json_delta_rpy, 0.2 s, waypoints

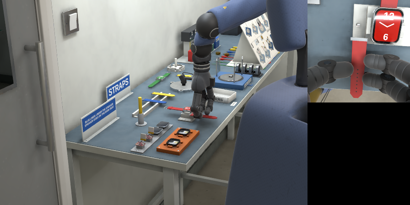R 627 -148 30, -1 1 -100, 49 -87 -1, 13, tips 0 -19 159, 15 16 160, -15 16 160. Base. Camera -744 992 768, 77 -52 -36, -57 -82 -3

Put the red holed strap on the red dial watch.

{"arm": {"position": {"x": 4.2, "y": -6.0, "z": -0.6}, "rotation": {"roll": 0.2, "pitch": 0.0, "yaw": -0.2}, "grip": 0.00, "thumb": {"thumb_x": 0.0, "thumb_y": 11.6, "thumb_z": -6.5}, "index": {"index_x": 0.0, "index_y": -8.1, "index_z": -3.9}, "middle": {"middle_x": 0.0, "middle_y": -9.1, "middle_z": -4.3}}, "base": {"forward": -0.2, "left": 0.0, "turn_left": 0.0}}
